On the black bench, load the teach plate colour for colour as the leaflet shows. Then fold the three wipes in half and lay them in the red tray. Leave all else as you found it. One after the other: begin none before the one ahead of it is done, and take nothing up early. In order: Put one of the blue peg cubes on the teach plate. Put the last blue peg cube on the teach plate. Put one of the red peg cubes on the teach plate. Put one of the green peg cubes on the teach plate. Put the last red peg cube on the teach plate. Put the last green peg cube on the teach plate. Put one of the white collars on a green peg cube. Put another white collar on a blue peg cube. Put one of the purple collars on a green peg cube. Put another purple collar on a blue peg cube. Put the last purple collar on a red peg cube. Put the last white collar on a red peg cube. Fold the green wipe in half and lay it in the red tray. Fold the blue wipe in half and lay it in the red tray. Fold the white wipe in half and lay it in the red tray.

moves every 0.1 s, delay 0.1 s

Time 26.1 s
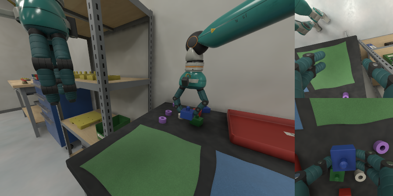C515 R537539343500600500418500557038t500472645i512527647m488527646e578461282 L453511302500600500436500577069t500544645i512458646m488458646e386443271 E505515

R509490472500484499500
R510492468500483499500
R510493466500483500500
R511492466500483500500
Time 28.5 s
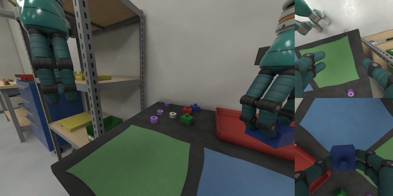C515 R553526293500600500403500474038t500472645i512527647m488527646e612446255 L453511302500600500436500577069t500544645i512458646m488458646e385443270 E505515

B502501450
B502501444
B502500439
B502500435
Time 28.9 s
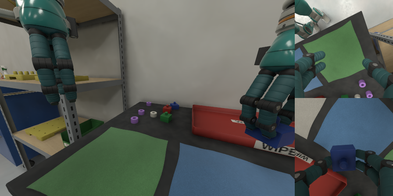C515 R553526293500600500403500474038t500472645i512527647m488527646e612446256 L453511302500600500436500577069t500544645i512458646m488458646e385443269 E505515

R501500500 B502500430
B503500426
B503500424
B503501421
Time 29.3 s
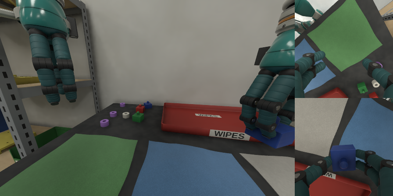C515 R553526293500600500403500474038t500472645i512527647m488527646e613446253 L453511302500600500436500577069t500544645i512458646m488458646e386443272 E505515

B502501420
B502500418
B503500418
B503500418
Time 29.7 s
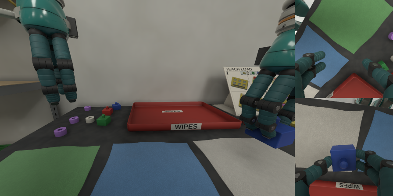C515 R553526293500600500403500474038t500472645i512527647m488527646e611446257 L453511302500600500436500577069t500544645i512458646m488458646e384443268 E505515

B503500419
B503500421
B502500424
B502500426
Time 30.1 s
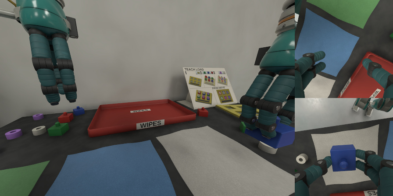C515 R553526293500600500403500474038t500472645i512527647m488527646e611446257 L453511302500600500436500577069t500544645i512458646m488458646e384443268 E505515

B502501429
B502501434
B502500440
B502500445
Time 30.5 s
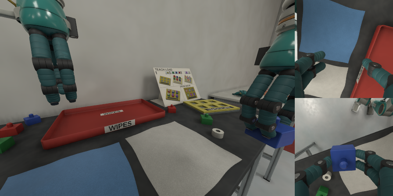C515 R553526293500600500403500474038t500472645i512527647m488527646e612446256 L453511302500600500436500577069t500544645i512458646m488458646e385443269 E505515

B502500451
B501500457
B501500463
B501500470
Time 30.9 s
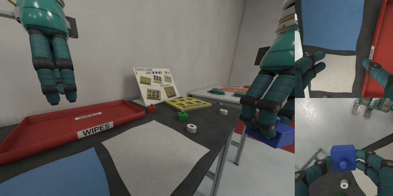C515 R553526293500600500403500474038t500472645i512527647m488527646e612446255 L453511302500600500436500577069t500544645i512458646m488458646e385443270 E505515

B501500478
B501500485
B500501492
hold
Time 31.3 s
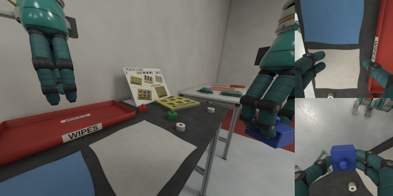C515 R553526293500600500403500474038t500472645i512527647m488527646e613446254 L453511302500600500436500577069t500544645i512458646m488458646e386443271 E505515

hold
hold
hold
L494501501500497500500i500501500m500501500
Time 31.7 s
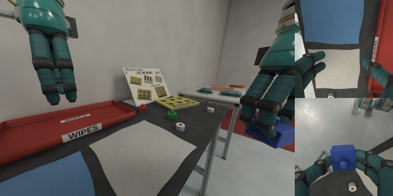C515 R553526293500600500403500474038t500472645i512527647m488527646e613446253 L453511302500600500436500577069t500544645i512458646m488458646e386443271 E505515

L486503502501492500500t500493500i500505500m500505500
L477505503501488500500t500497500i500503500m500503500
L472506504501486500500t500492499i500507500m500507500
L470507504501484501500t500501500i500501500m500501500
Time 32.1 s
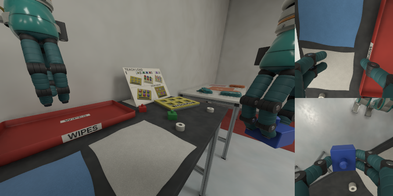C515 R553526293500600500403500474038t500472645i512527647m488527646e613446253 L446513303500600501426499567062t500540645i512461646m488461646e382444268 E505515

L470507504501483501500t500501500
L470507505502484501500
L470506505502484501500
L470507504501484501500
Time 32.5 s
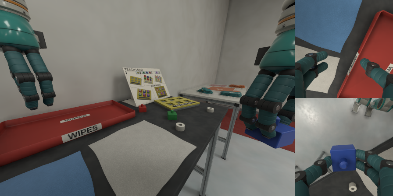C515 R553526293500600500403500474038t500472645i512527647m488527646e613446253 L433516305499600504412497547061t500540645i512462646m488462646e375446261 E505515

L470507504502484500500
L470507505502484500500
L469506505501484501500
L470506505501484501500
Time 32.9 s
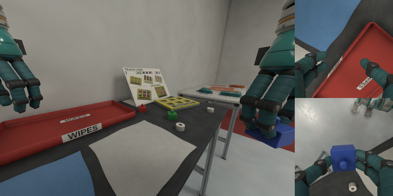C515 R553526293500600500403500474038t500472645i512527647m488527646e613446253 L421518307498600505404496527061t500540645i512462646m488462646e369449253 E505515

L470507504502484501500
L470507504502484501500
L470506505502483500500
L470506505502483500500
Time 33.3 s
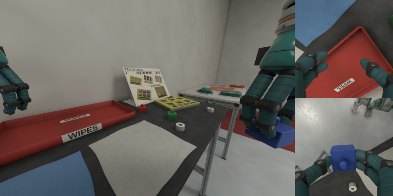C515 R553526293500600500403500474038t500472645i512527647m488527646e613446253 L406522309495600507400495499061t500540645i512462646m488462646e366450247 E505515

L470507505501484501500
L470507505501484501500
L470507505502484501500
L469507504502484501500
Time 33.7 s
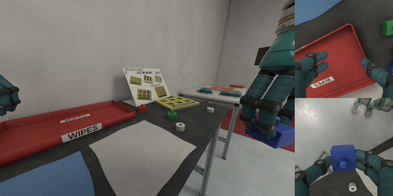C515 R553526293500600500403500474038t500472645i512527647m488527646e613446253 L392524311493599507404495474061t500540645i512462646m488462646e363452243 E505515

L470506504502484500500
L470506505501484500500e499500495
L470507505501484501500e500499498
L471507505502484501500e500500499
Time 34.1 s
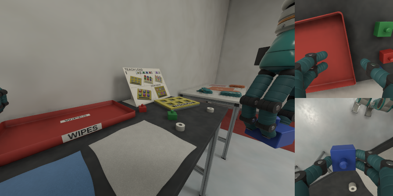C515 R553526293500600500403500474038t500472645i512527647m488527646e613446253 L380527313491599507412495453061t500540645i512462646m488462646e362453240 E505515

L470506505502484501500
L469506505502484501500
L469507505502484501500
L470507505501484501500
